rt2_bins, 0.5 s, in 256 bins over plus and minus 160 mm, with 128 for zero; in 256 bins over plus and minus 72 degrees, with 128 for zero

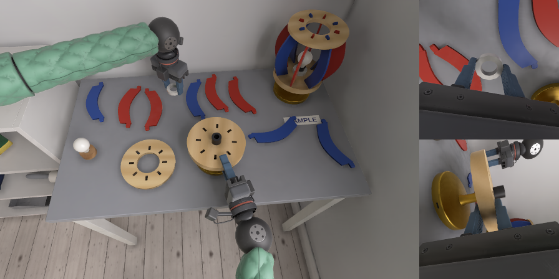R 685 117 88, 62 79 0, 0 0 100, 22. L 834 412 77, 1 0 -100, 0 -100 0, 46. Base. Camera 425 -6 697, 42 28 -86, 55 -84 0

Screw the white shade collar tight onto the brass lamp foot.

0 128 128 128 128 128 128 255 101 69 180 128 128 161 159 128 128 128
